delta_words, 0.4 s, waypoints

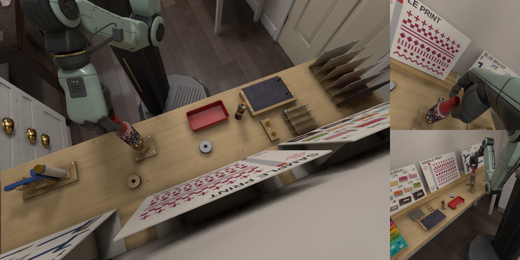R -236 467 209, 0 100 0, 10 0 -100, 6, tips 8 37 148, 30 72 150, 8 53 85, -13 49 76. Base. Camera 740, -4 93 36, 100 4 0

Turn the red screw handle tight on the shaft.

R up 1 tipaway 0 close 6t513505499i492496498m500500500r500500500 B500500500
